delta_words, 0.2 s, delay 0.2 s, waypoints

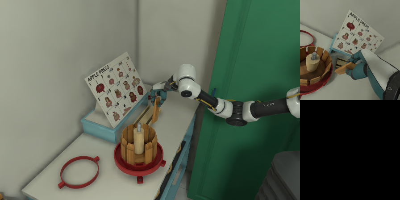R 56 597 887, -9 100 1, -77 -8 63, 6, tips 15 37 124, 24 58 125, 7 59 125, -10 40 62, -20 36 57. Base. Camera 1727, 2 55 84, 100 -3 0

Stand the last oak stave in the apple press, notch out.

R left 24 up 36 near 101 tipnear 3 cw 5 close 6t503522491i498489496m499490495r500500500l501500500 B500500500
